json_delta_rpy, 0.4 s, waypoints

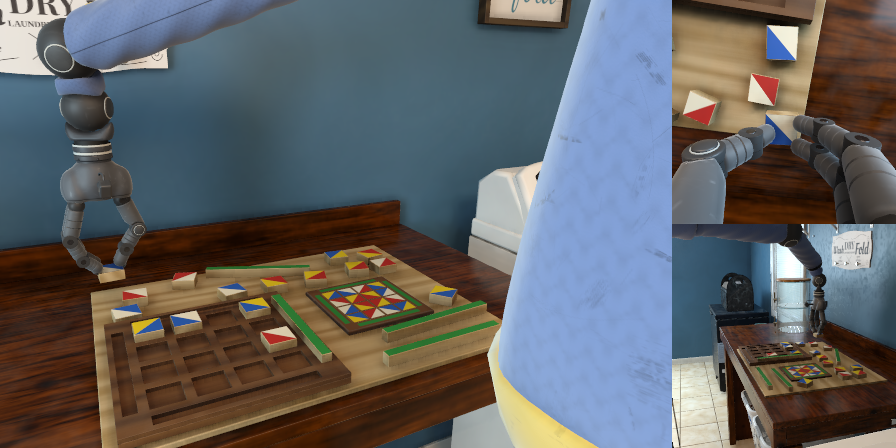R 978 77 987, 0 1 -100, 18 98 1, 19, tips 0 -22 176, 15 20 178, -15 20 178. Base. Camera 76 325 1310, 72 -63 -29, -66 -75 1

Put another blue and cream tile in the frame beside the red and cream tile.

{"arm": {"position": {"x": -101.4, "y": -46.3, "z": 5.8}, "rotation": {"roll": 0.0, "pitch": -0.1, "yaw": 28.4}, "grip": 0.03, "thumb": {"thumb_x": 0.0, "thumb_y": 8.4, "thumb_z": -2.8}, "index": {"index_x": 0.0, "index_y": -5.5, "index_z": -2.0}, "middle": {"middle_x": 0.0, "middle_y": -5.5, "middle_z": -2.0}}, "base": {"forward": 0.0, "left": 0.1, "turn_left": 0.0}}
